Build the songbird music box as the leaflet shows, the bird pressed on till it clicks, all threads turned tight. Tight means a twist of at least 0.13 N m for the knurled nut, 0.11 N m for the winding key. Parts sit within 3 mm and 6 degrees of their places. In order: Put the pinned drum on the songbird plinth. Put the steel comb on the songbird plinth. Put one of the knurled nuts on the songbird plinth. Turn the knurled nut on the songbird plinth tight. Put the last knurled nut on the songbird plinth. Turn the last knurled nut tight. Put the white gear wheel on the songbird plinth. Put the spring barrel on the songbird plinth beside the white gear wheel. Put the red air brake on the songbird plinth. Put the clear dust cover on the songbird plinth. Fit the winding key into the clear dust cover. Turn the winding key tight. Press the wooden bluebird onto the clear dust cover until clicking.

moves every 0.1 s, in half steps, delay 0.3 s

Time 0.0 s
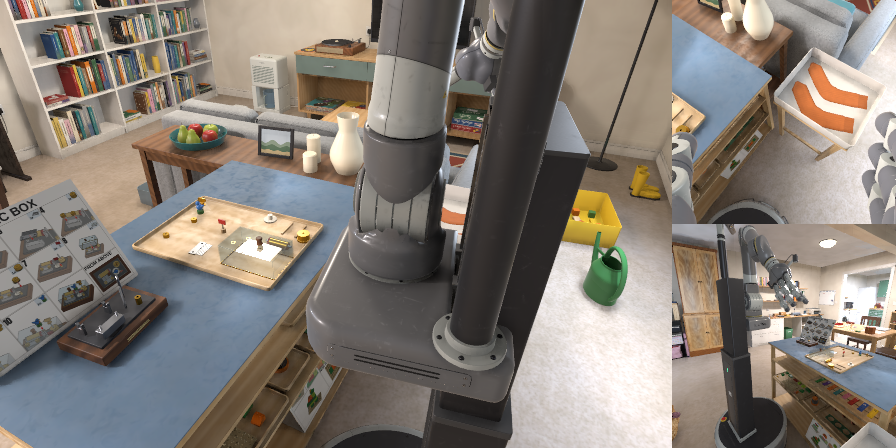C533 R576579506489576564599503514152t500408676i530590678m500590678r470590678e530485390

hold
B500500498
B500500493
B500500486
B500500479
B500500472
R502500500 B500500465
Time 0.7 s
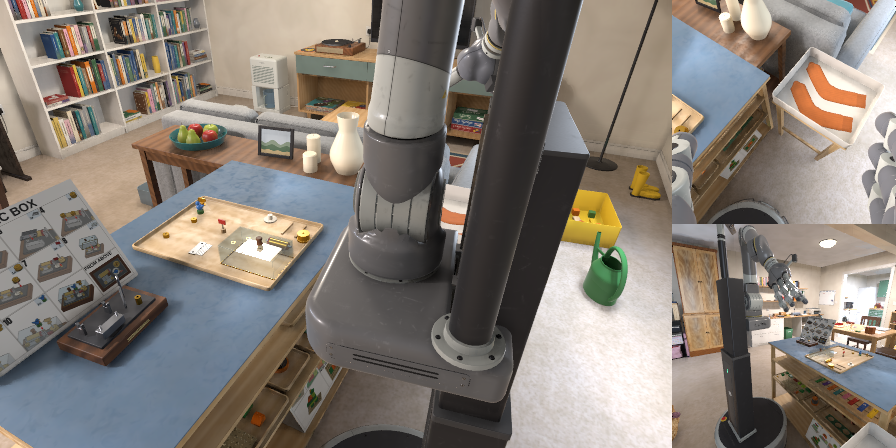C533 R577579506490576564599503513152t500408676i530590678m500590678r470590678e530485390

B500500459
B500500454
B500500448
B500500443
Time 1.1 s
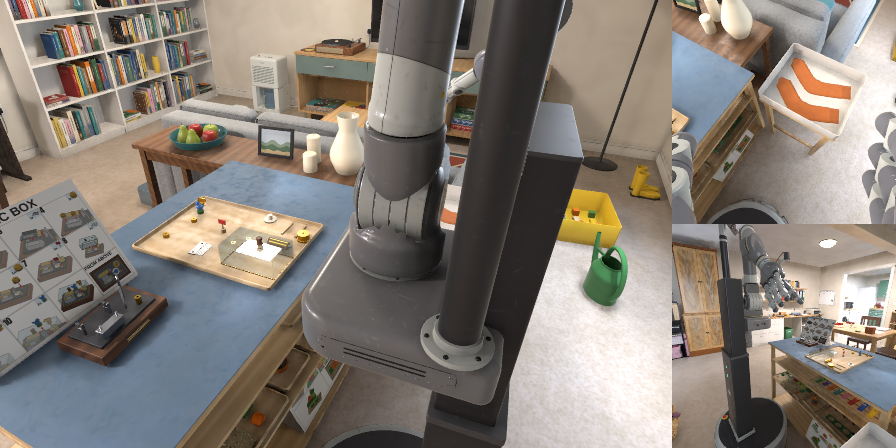C533 R588579502496576565600503504152t500408676i530590678m500590678r470590678e530485391

B500500437
B500500433
B500500429
R500500498 B500500426
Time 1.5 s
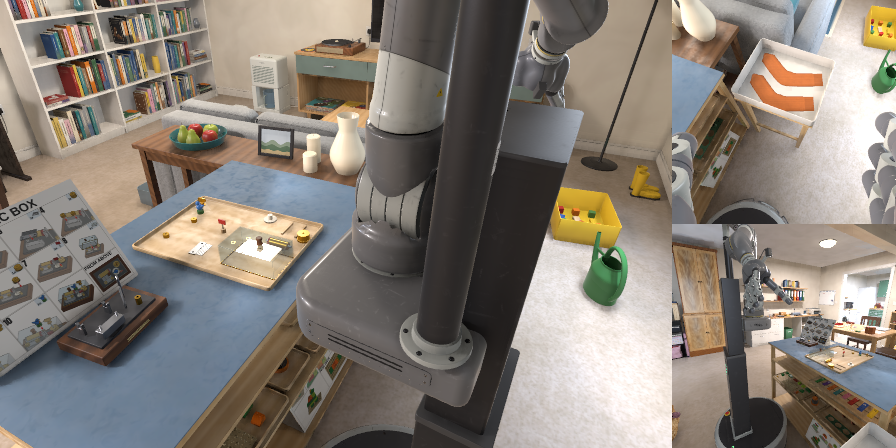C533 R606579492506576565599503487152t500408676i530590678m500590678r470590678e531485393

B500500423
B500500421
B500500418
R502500500 B500500417
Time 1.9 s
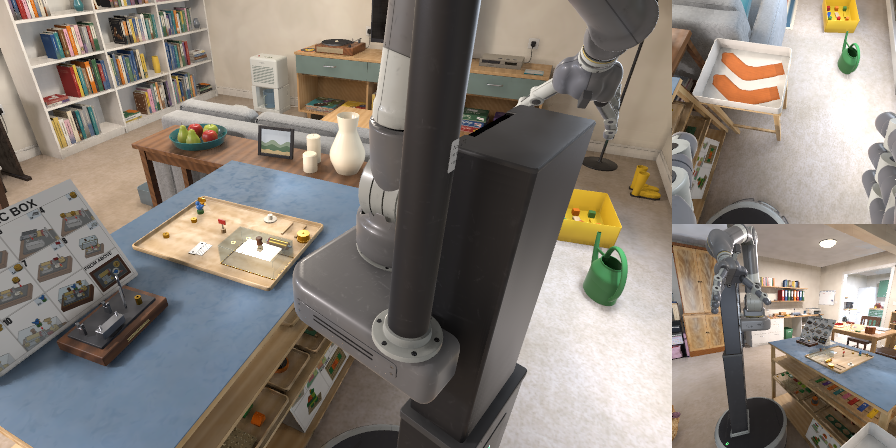C533 R628579475520576562594503466152t500408676i530590678m500590678r470590678e532485395

B500500417
B500500417
B500500416
B500500418
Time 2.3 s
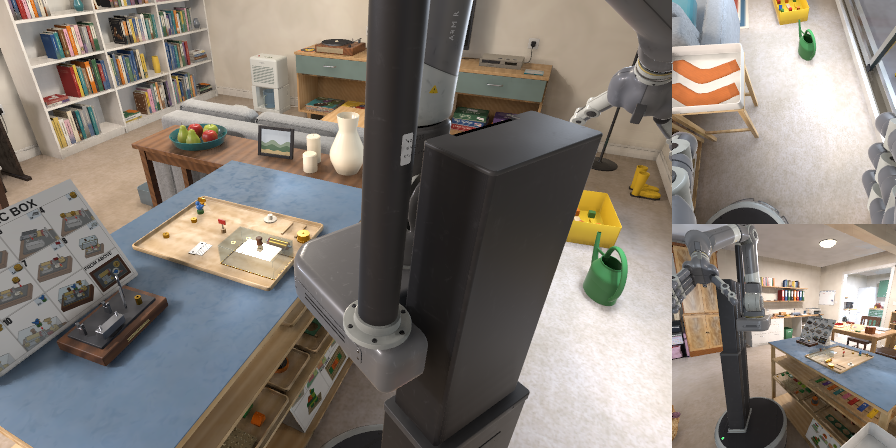C533 R647579451535576555582503443152t500408676i530590678m500590678r470590678e534485397

B500500420
B500500422
B500500424
B500500428
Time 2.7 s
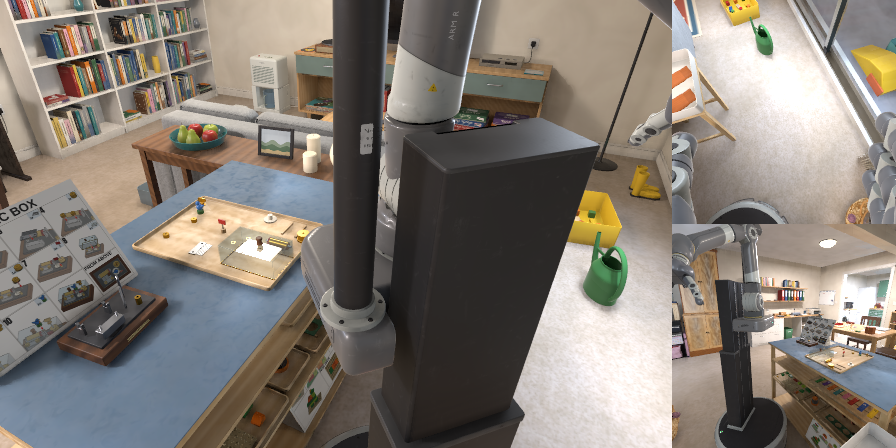C533 R660579422547576544566503425152t500408676i530590678m500590678r470590678e537485398

B500500432
B500500437
B500500441
R500500502 B500500447
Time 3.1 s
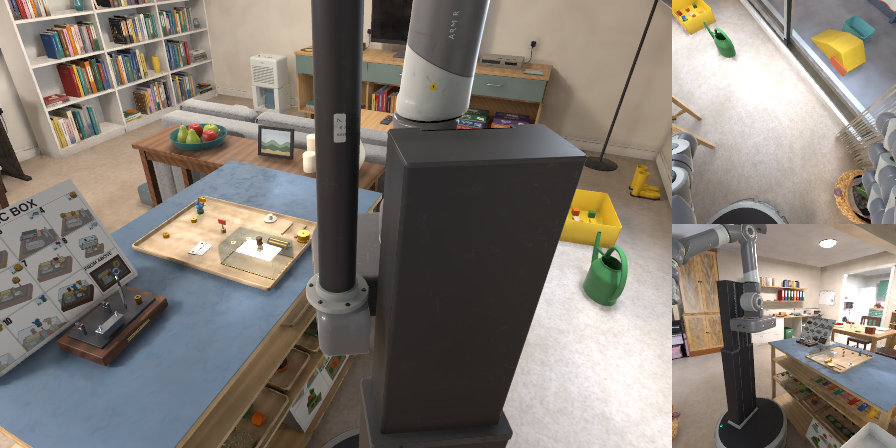C533 R664579394556576532547503412152t500408676i530590678m500590678r470590678e540485399

B500500452
B500500458
B500500464
B500500470
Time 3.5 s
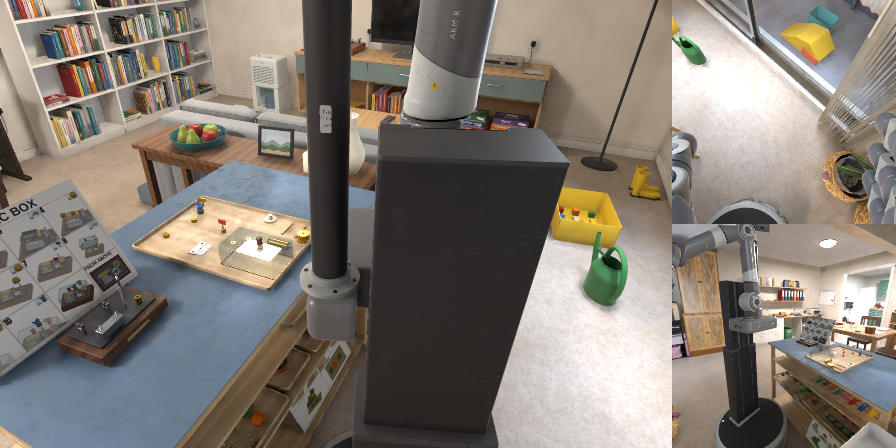C533 R664579373561576522531503405152t500408676i530590678m500590678r470590678e542485399

B500500477
R500500502 B500500484
B500500491
R500498502 B502500497
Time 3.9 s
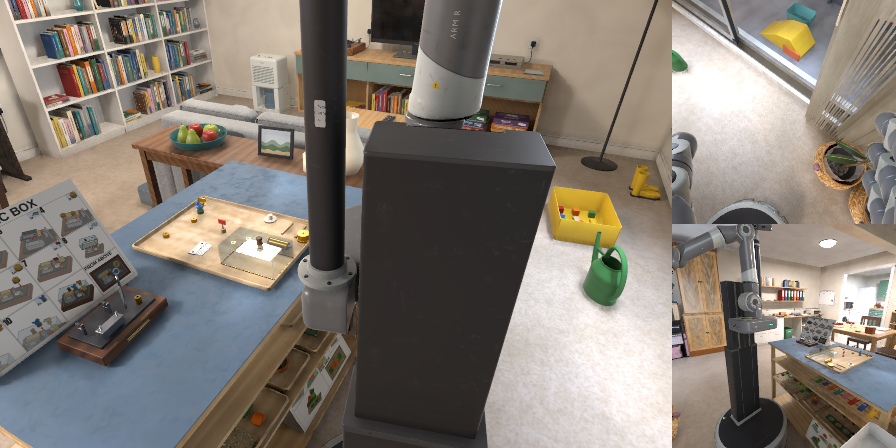C533 R662579360563576515520503402152t500408676i530590678m500590678r470590678e543485398

B511500500
R500500502 B526500501
B540500501
B550500501
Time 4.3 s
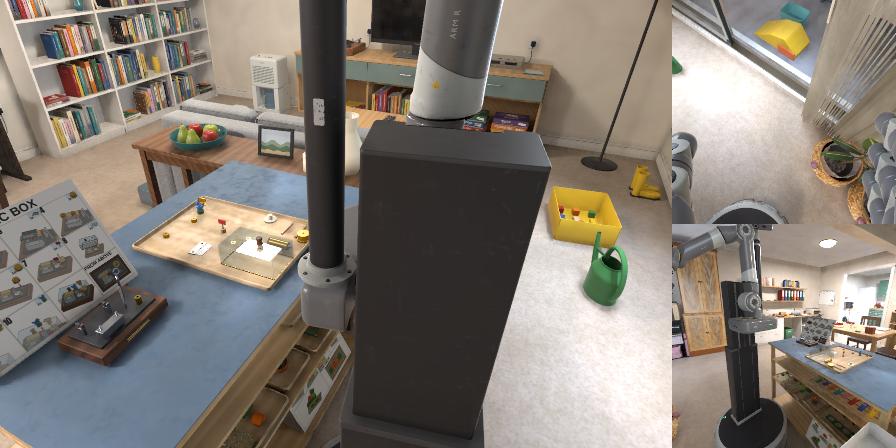C533 R661579358563576514518503402152t500408676i530590678m500590678r470590678e543485399

B556500501
B557500500
B554500500
B547500500
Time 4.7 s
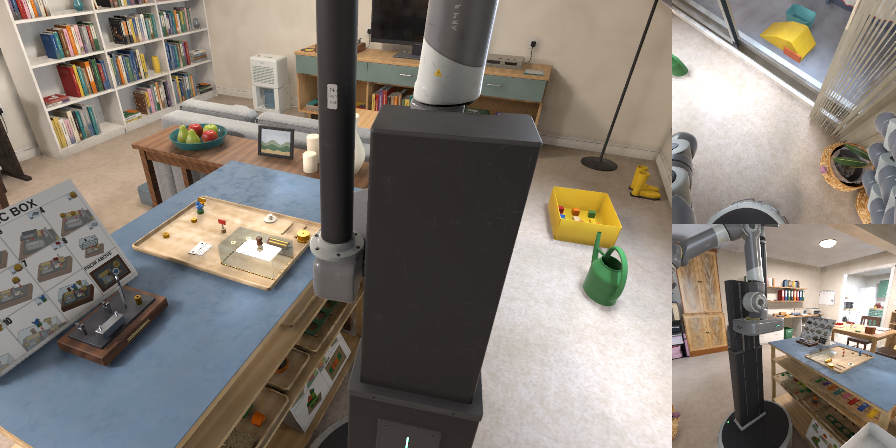C533 R666579376563576514518503402152t500408676i530590678m500590678r470590678e547485414

B537500501
B523500500
B508500501
B501500507
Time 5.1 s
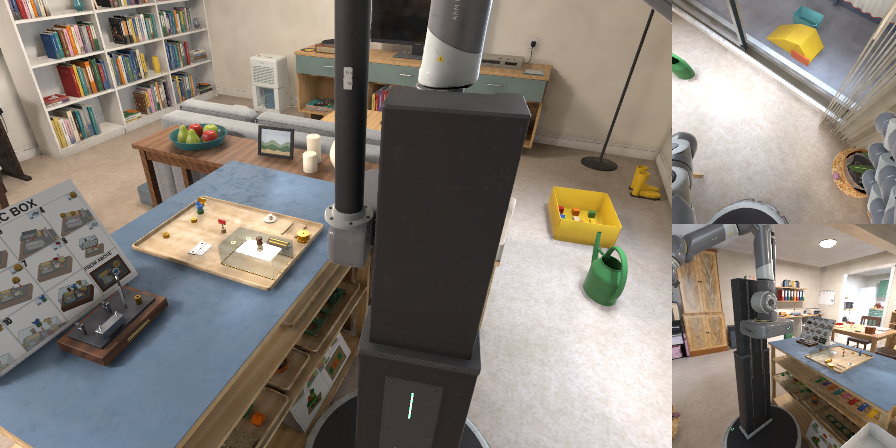C533 R671579398563576514518503402152t500408676i530590678m500590678r470590678e552485437

B500500518
B501500530
R501500508 B502500541
B504500550
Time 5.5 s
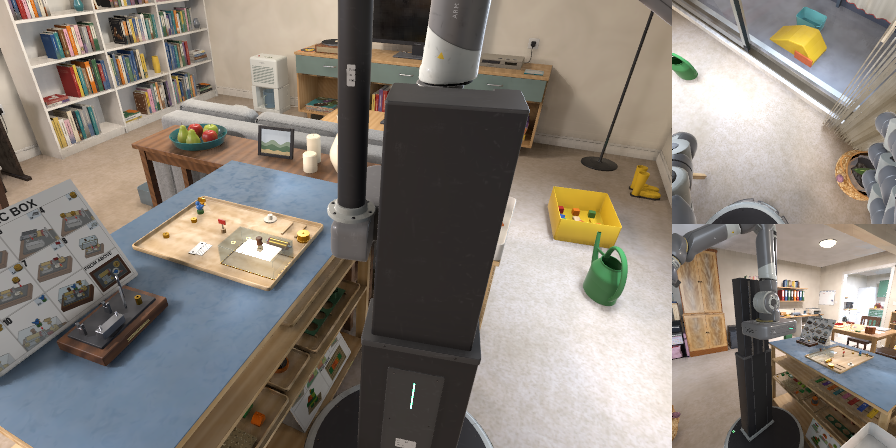C533 R672579403563576515520503402152t500408676i530590678m500590678r470590678e553485443

B504500558
B504500566
R500500502 B504500571
B505500575
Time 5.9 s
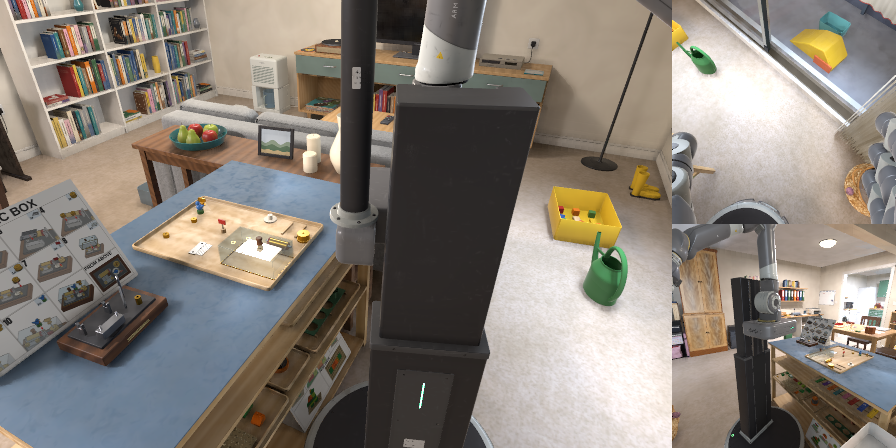C533 R675579421561576523533503405152t500408676i530590678m500590678r470590678e552485444

B505500577
B505500578
B505500577
B505500573
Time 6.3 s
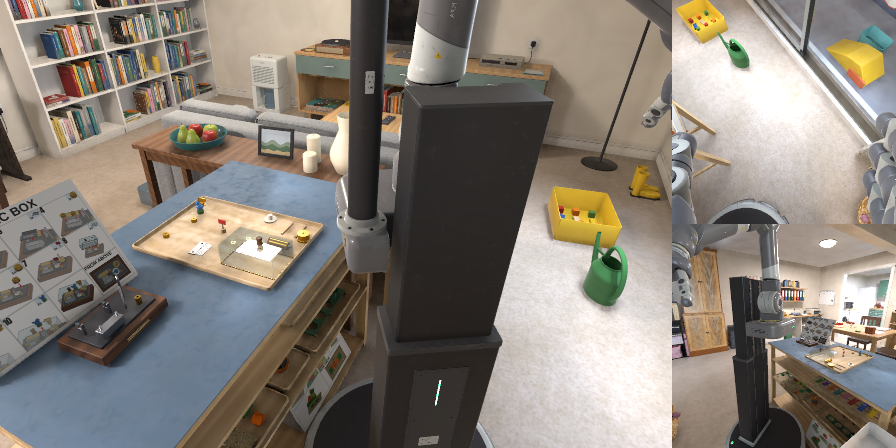C533 R674579451554576536552503415152t500408676i530590678m500590678r470590678e550485446

B505500568
B504500563
B504500555
B503500546
